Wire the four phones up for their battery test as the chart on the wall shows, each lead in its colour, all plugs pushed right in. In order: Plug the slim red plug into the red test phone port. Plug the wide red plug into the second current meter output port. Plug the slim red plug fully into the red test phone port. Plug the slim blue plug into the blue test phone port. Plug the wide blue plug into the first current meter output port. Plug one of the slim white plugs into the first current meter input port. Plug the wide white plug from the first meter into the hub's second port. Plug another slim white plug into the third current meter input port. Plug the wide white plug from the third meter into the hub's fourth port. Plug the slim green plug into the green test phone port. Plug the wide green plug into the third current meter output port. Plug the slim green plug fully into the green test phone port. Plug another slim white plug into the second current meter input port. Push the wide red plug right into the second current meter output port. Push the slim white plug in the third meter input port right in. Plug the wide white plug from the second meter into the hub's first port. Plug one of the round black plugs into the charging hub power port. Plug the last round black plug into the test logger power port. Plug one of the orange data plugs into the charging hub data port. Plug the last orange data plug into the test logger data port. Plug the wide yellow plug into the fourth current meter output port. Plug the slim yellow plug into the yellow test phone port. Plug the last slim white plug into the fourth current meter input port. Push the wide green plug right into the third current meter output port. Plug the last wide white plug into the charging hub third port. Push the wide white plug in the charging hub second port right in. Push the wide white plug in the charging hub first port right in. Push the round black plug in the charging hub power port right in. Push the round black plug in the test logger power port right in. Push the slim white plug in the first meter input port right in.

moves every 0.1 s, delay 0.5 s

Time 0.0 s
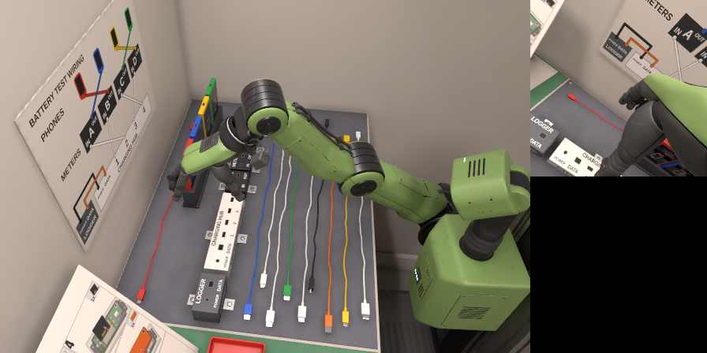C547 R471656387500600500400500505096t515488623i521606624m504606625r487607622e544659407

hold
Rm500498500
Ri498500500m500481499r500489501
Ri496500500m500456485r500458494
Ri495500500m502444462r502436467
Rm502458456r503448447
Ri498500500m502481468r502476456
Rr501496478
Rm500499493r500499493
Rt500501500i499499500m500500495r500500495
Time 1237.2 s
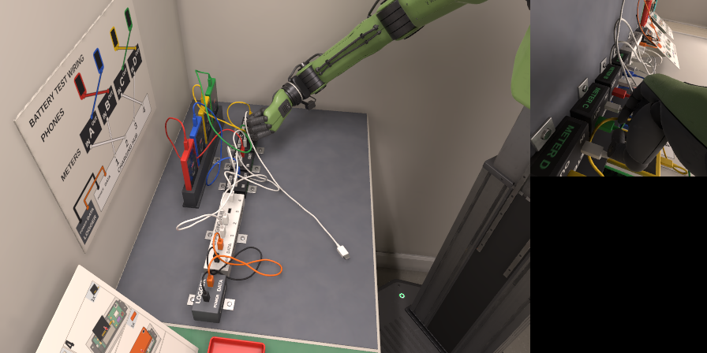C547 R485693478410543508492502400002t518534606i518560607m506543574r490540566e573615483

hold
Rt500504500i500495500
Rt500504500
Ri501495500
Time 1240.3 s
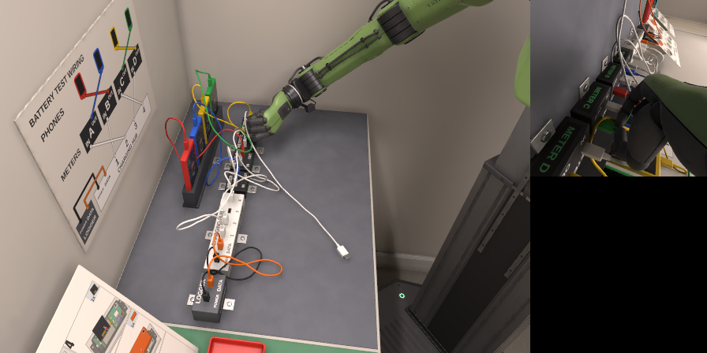C547 R484693478409541510490502401000t515537606i520552608m507544563r490542556e572617481

R511496498499496499500i499504501m499500502r500501502
R514497498500495499500i500501500
R510498498i500499500m500500502
hold
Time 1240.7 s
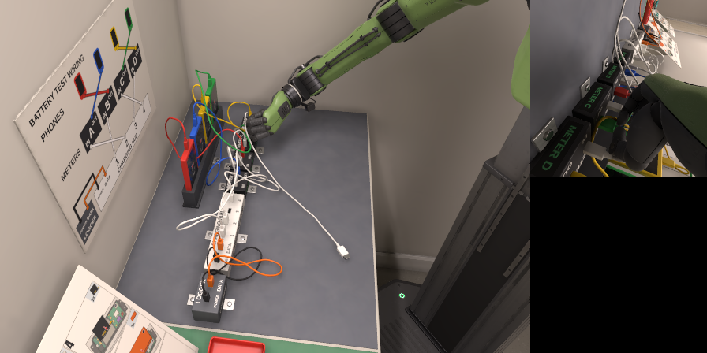C547 R484694478410542509491502400000t517536606i519557607m507544571r490539563e573616482

Ri500498500
R500500500
R502499500499500499500t500495500i499504500
R507495498495498497500t500494501i499506500
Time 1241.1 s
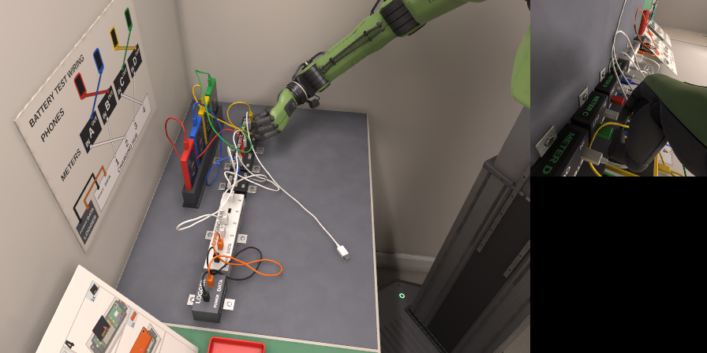C547 R489693477410544504497502400004t517534606i518562608m506544573r490540566e575614484

R514490496491496494500t500495500
R521487488487494488500
R527486479483494484500
R528489468481496481500
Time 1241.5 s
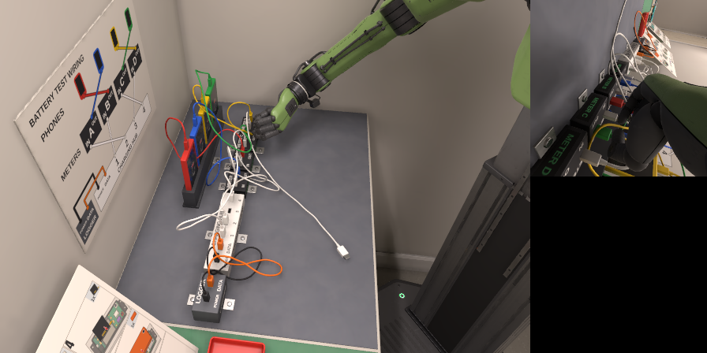C547 R489693477410544503497501400003t517534607i518560608m507544574r490540566e575613484

R528494460482499480500
R527497454483502480500
R526498452483505479500
R523499452484508479500
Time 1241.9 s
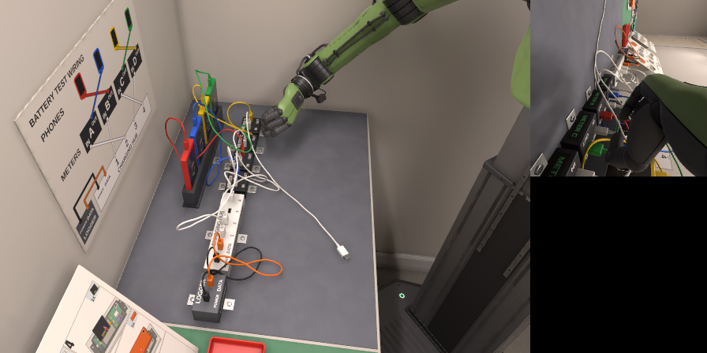C547 R496689473417555490503486401011t517528607i517566608m507544574r490540566e576609488

R521500455485510480500
R519501459487512480500
R516501464488514479500
R511501469490515479500
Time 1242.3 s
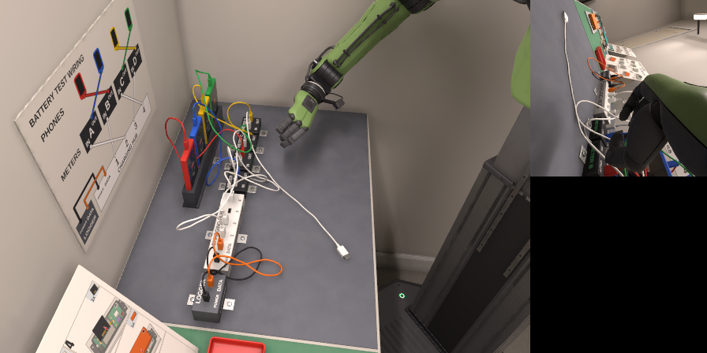C547 R509688455436572473494460408011t517528606i517566608m507544574r490540566e581604492

R507501476492515480500i500500499
R504500485495512484500
R503500493497507490500
R501500498498503495500
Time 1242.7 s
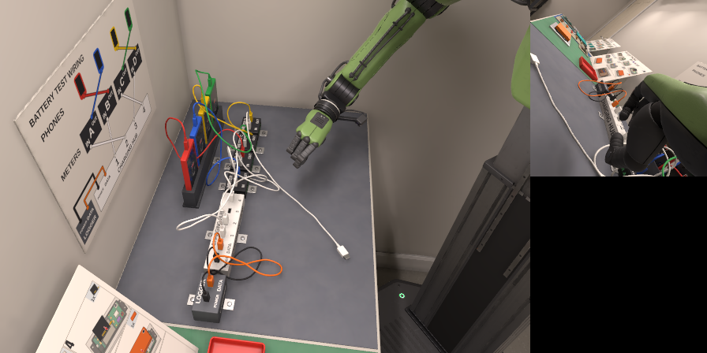C547 R518689436454582466466448422011t517528606i517566608m507544574r490540566e588606491

hold
R500500500500500500500
hold
B500500501
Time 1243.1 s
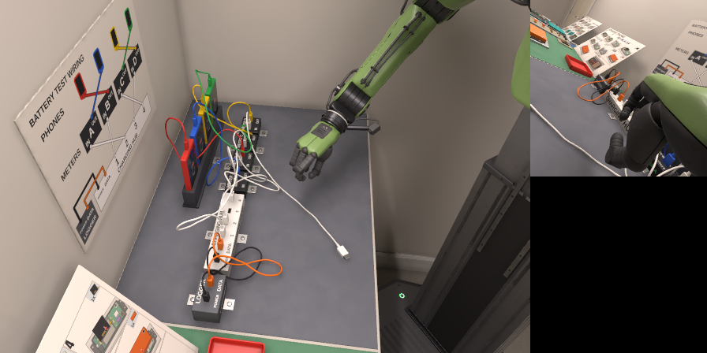C547 R521689427470589464439454436011t517528606i517566607m507544574r490540566e593608489

B500500508
B500500521
R499499499 B500500537
B500500551
B500500561
B500500568
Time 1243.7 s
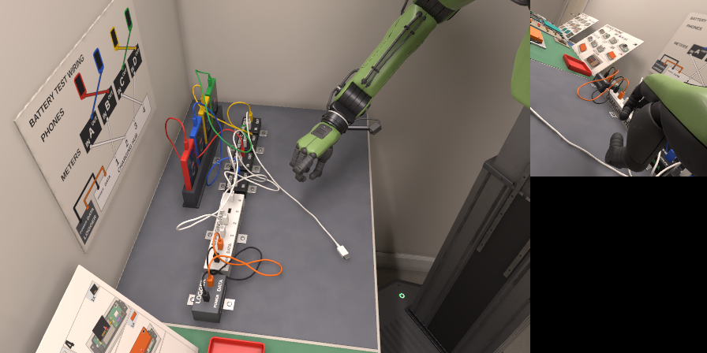C547 R522689427472589464436454438011t517528606i517566607m507544574r490540566e593608489

B500500572
B500500573
B500500569
B500500563
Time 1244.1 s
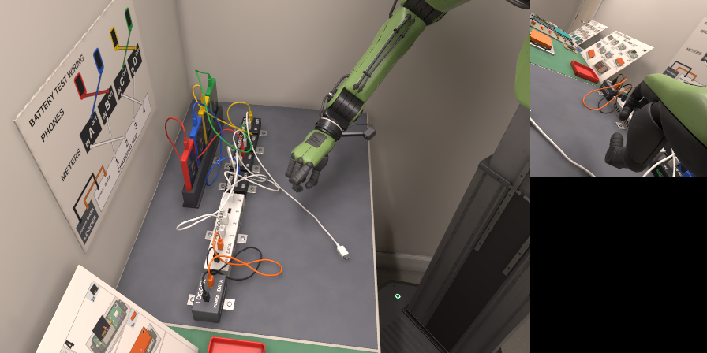C547 R518689417475589461443454432011t517528606i517566607m507544574r490540566e584608486

B500500553
B500500540
B500500525
B500500511
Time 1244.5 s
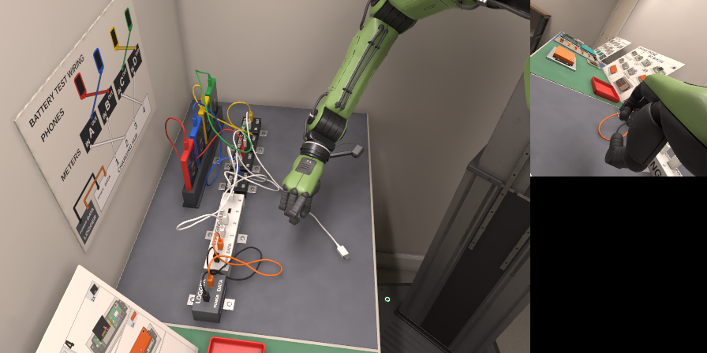C547 R515689394484589457458454421011t517528606i517566607m507544574r490540566e565608475

R500500501
hold
hold
hold
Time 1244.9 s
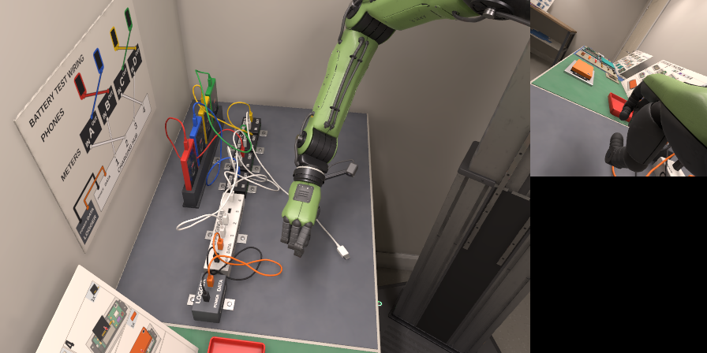C547 R516689377491589455471455416011t517528606i517566607m507544574r490540566e552608465

R506502502500503495500
R512503505501506490500
R519504509502509485500
R523505514503511480500
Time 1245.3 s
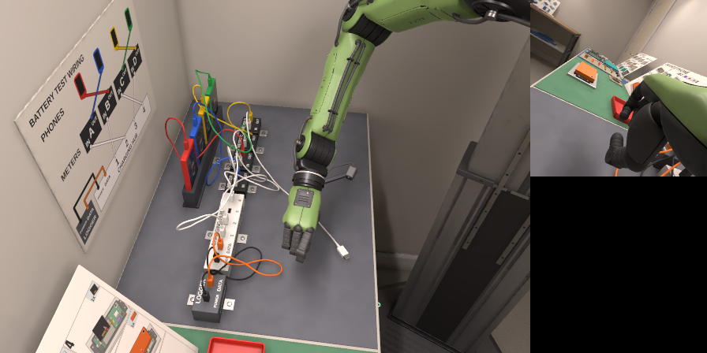C547 R517689375492589455473454415011t517528606i517566607m507544574r490540566e550608464

R525504518503512478500
R525503521504512478500
R523504523504513478500
R520507524504515479500
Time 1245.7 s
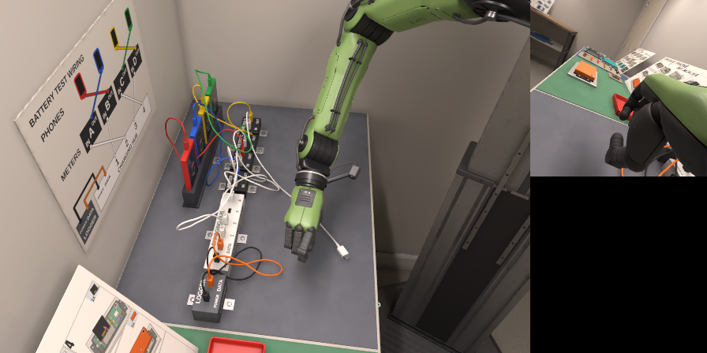C547 R519690376496590456466457416011t517528606i517566607m507544574r490540566e552608464

R515514523503517482500
R511521521503519486500
R507521513502516491500
R504518505501511495500
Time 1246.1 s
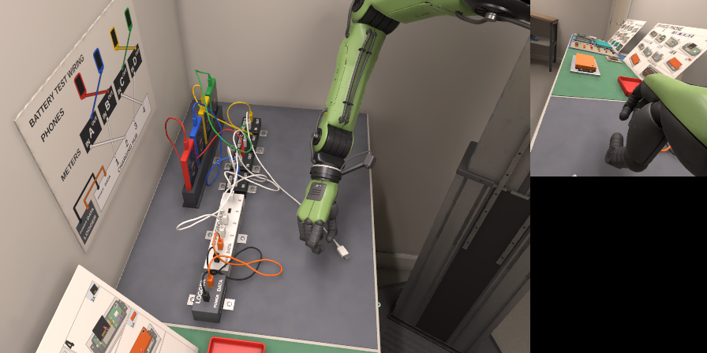C547 R530692383517590459442475423011t517528606i517566607m507544574r490540566e555604469

R502510501501506498500
hold
hold
R499500500
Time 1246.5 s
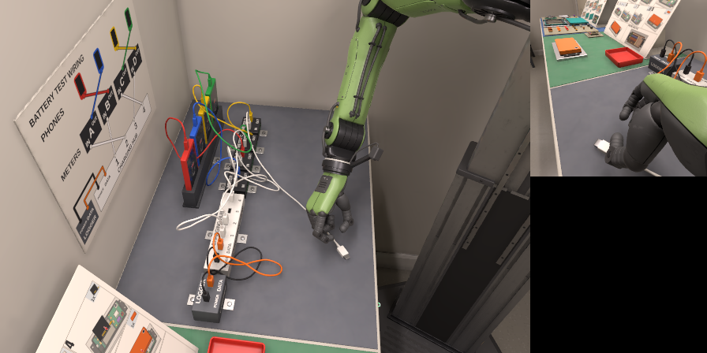C547 R538698393530585457420497440011t517528606i517566607m507544574r490540566e562603471

R500501500
R501502499
R502503497500501501500
R502504496500502500500
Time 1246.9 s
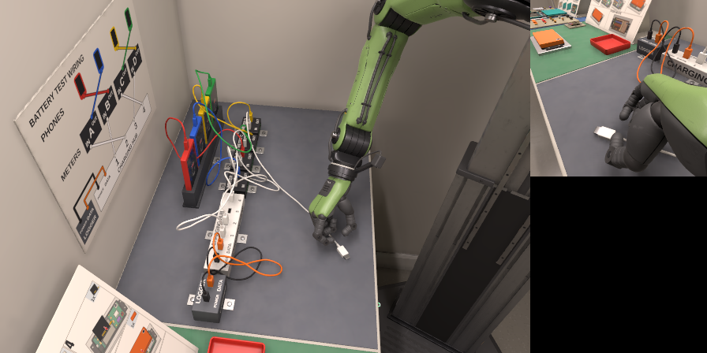C547 R539702394529584454414502449011t517528606i517566607m507544574r490540566e567606470

R502504496500502500500
R502505497500502500500
R502505497
R502505497500501501500
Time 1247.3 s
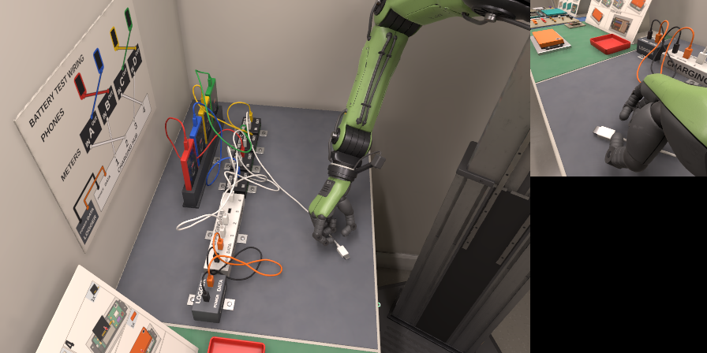C547 R539703394529584454414501449011t517528606i517566607m507544574r490540566e568607470

R501505498500501501500
R500505499500502500500
R500506500
R500506500
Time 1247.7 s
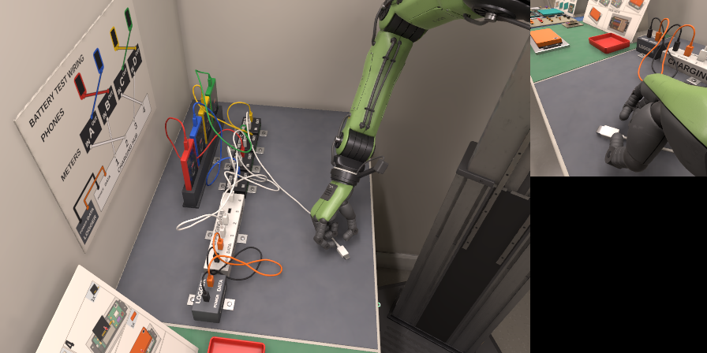C547 R539705393527584453413501451011t517528606i517566607m507544574r490540566e571609468

R500505500500501501500
R500505499
R500504499501501500500
R500503500
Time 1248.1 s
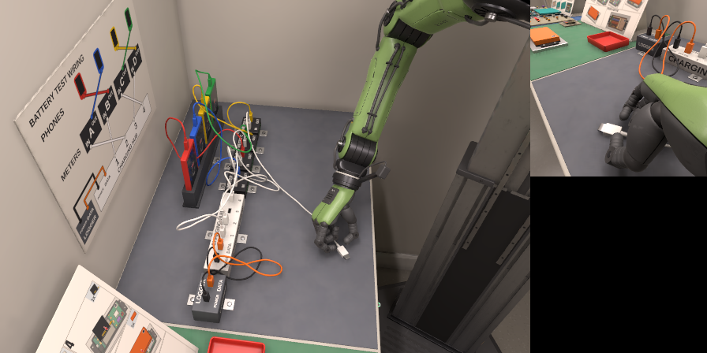C547 R540707392526584453412500453011t517528606i517566607m507544574r490540566e573612467

R500500500500500500500
Ri500500501
hold
hold
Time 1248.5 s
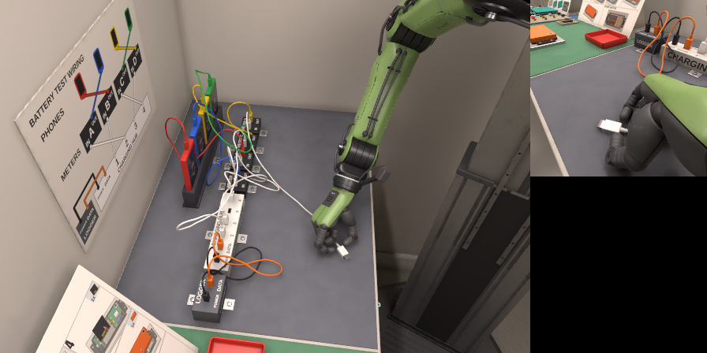C547 R540709392524585452411500454011t517528606i517566607m507544574r490540566e574614465

hold
hold
R501500499
hold
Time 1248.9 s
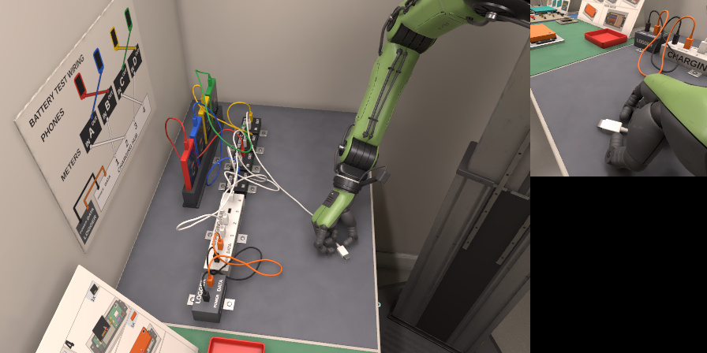C547 R540709392524585453411500454011t517528606i517566607m507544574r490540566e574614465

R501500499
hold
hold
Rt500505500i500495500
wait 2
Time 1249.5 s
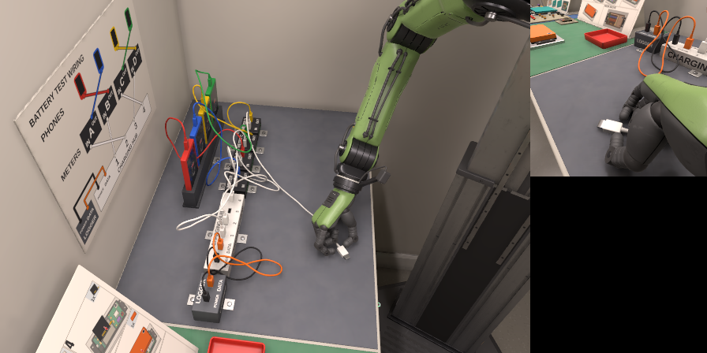C547 R540709391524585453411500455011t517528606i518566608m507544574r490540566e575614465

Ri501495500
Rt500499500i501495500
Rt501501499i501496498
Rt501508495i502491494m500500497r500500498
Rt502515492i503486490r500500497
Rt501514494i502487493m500500497
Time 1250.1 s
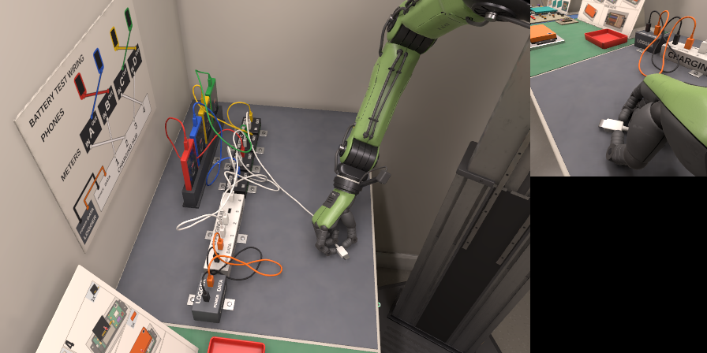C547 R540709391524585453411500455005t517532606i518562608m507544574r490540566e575614465

Rt500509497i501491496m500500497r500500497
Rt500508496m500500497r500500497
Rt500508496m500500497
Rm500500497r500500497
